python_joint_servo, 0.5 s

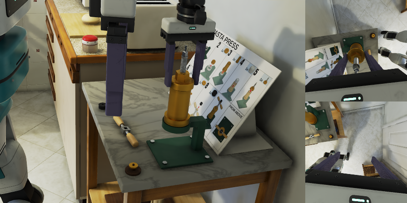R joints -15 130 25 106 -51 85 -152, 394 -344 372, 0 0 -100, 0 -100 0, 128. L joints 104 3 -107 58 -70 84 159, 553 17 235, 0 0 -100, -96 -30 0, 67. Torso joints 387. Base. Camera 416 -943 658, 6 89 -45, 100 -3 8
right.servo_j([-0.263, 2.277, 0.438, 1.842, -0.893, 1.476, -2.651])
right.gripper.move(0.128)
left.servo_j([1.807, 0.060, -1.860, 1.021, -1.229, 1.469, 2.780])
left.gripper.move(0.067)
torso.move(0.387)
base.move(0.000, 0.000, 0.000)

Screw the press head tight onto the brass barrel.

right.servo_j([-0.262, 2.275, 0.437, 1.844, -0.894, 1.476, -2.650])
left.servo_j([1.788, 0.065, -1.833, 1.025, -1.260, 1.479, 2.417])
left.gripper.move(0.060)
